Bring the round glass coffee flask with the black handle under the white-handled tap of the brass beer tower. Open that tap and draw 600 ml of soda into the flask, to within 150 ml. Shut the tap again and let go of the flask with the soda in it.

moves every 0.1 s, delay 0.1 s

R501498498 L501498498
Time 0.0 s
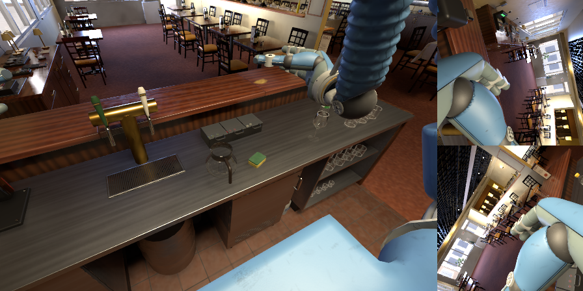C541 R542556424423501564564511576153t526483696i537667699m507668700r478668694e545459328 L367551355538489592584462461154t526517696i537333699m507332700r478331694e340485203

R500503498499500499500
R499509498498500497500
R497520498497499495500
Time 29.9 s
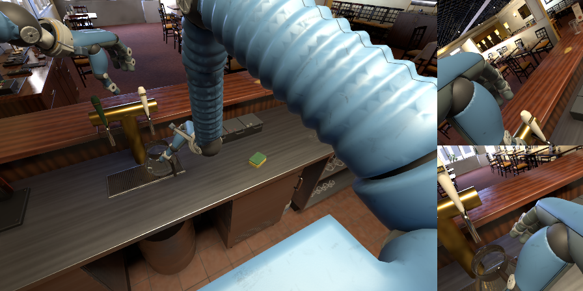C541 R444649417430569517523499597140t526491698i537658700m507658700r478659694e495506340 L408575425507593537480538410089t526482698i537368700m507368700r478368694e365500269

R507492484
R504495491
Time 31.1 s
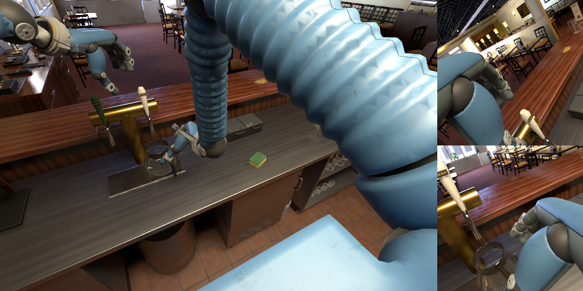C541 R446647413429569515522500598140t526491698i537658700m507658700r478659694e497502339 L408574424507593536480537409089t526482698i537368700m507368700r478368694e364499267

hold
hold
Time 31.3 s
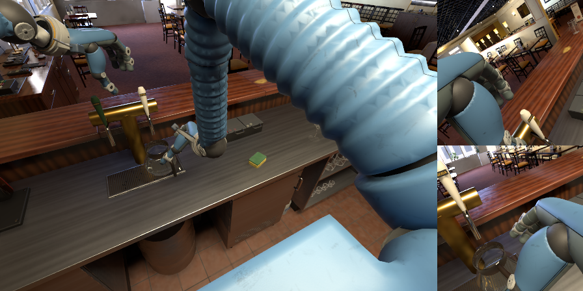C541 R446647413429569515522500598140t526491698i537658700m507658700r478659694e497502339 L408574424507593536480537409089t526482698i537368700m507368700r478368694e364499267

hold
hold
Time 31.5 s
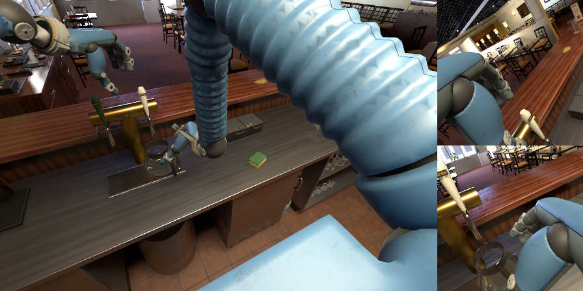C541 R446647413429569516522500598140t526491698i537658700m507658700r478659694e497502339 L408574424507593536480537409089t526482698i537368700m507368700r478368694e364499267

hold
hold
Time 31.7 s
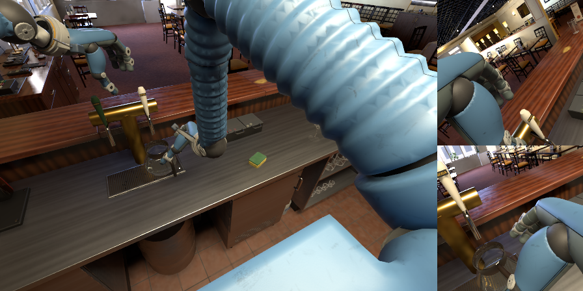C541 R446647413429569516522500598140t526491698i537658700m507658700r478659694e497502339 L408574424507593536480537409089t526482698i537368700m507368700r478368694e364499267

hold
hold
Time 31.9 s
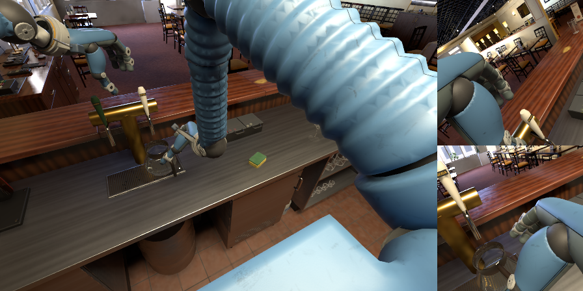C541 R446647413429569516522500598140t526491698i537658700m507658700r478659694e497502339 L408574424507593536480537409089t526482698i537368700m507368700r478368694e364499267

hold
hold
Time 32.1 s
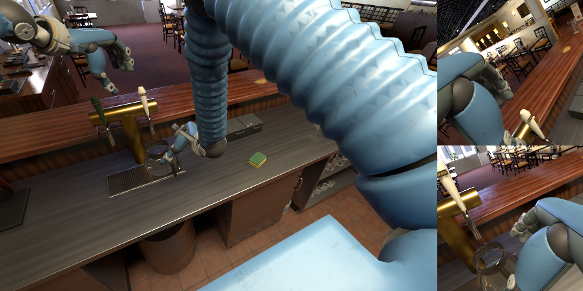C541 R446647413429569516522500598140t526491698i537658700m507658700r478659694e497502339 L408574424507593536480537409089t526482698i537368700m507368700r478368694e364499267

hold
hold
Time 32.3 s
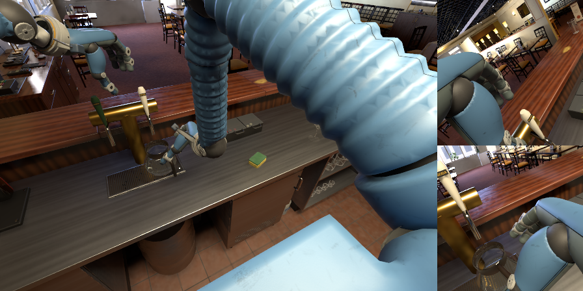C541 R446647413429569516522500598140t526491698i537658700m507658700r478659694e497502339 L408574424507593536480537409089t526482698i537368700m507368700r478368694e364499267

hold
hold
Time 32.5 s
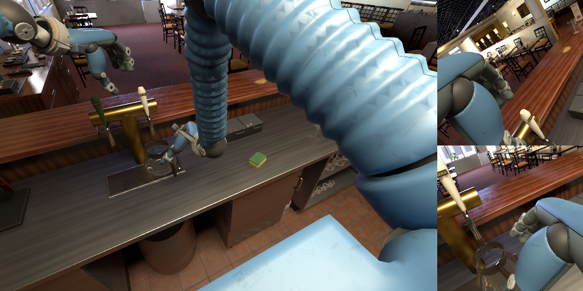C541 R446647413429569516522500598140t526491698i537658700m507658700r478659694e497502339 L408574424507593536480537409089t526482698i537368700m507368700r478368694e364499267

done
